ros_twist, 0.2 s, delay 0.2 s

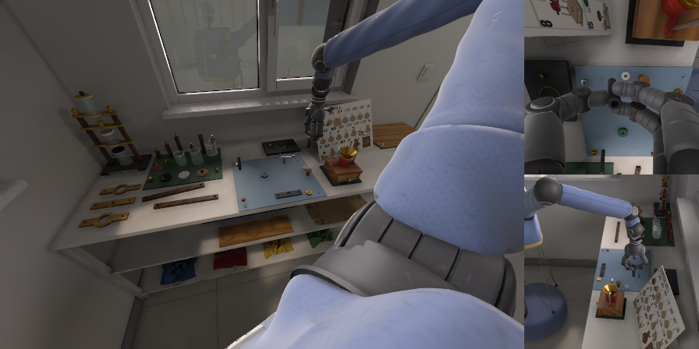R 562 -762 177, 0 1 -100, -86 51 0, 2, tips 0 -14 158, 15 10 160, -15 10 160. Base. Camera 118 -64 629, 57 -48 -66, -65 -76 0

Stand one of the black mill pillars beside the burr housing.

twist: {linear: {x: -0.197, y: -0.049, z: 0.126}, angular: {x: 0.00, y: 0.00, z: 0.00}}
gripper: {position: 0.001}
thumb: {thumb_x: 0.000, thumb_y: 0.000, thumb_z: 0.000}
index: {index_x: 0.000, index_y: 0.000, index_z: 0.000}
middle: {middle_x: 0.000, middle_y: 0.000, middle_z: 0.000}
cmd_vel: {linear: {x: 0.000, y: 0.000}, angular: {z: 0.00}}
